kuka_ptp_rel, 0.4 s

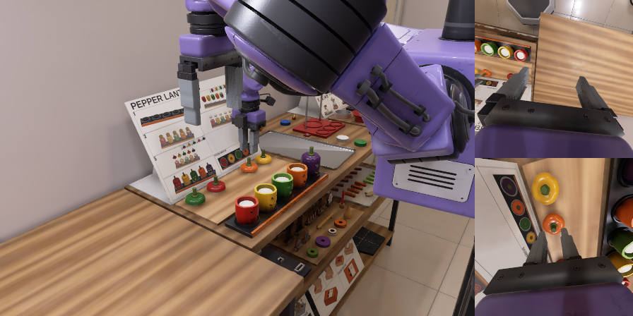R joints 102 32 60 84 -54 -80 -11, 560 -168 885, 0 0 -100, -99 16 0, 29. L joints 162 61 44 120 -16 -115 78, 383 259 1153, 0 0 -100, 13 99 0, 94. Torso joints 759. Base. Camera 31 760 1341, 48 -77 -42, -86 -52 -2

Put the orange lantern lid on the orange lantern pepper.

R: PTP_REL {A1 -2.78, A2 -1.16, A3 -1.14, A4 -1.73, A5 -2.35, A6 3.43, A7 -2.35}
L: PTP_REL {A1 0.09, A2 0.08, A3 -0.02, A4 0.10, A5 0.02, A6 -0.04, A7 0.07}
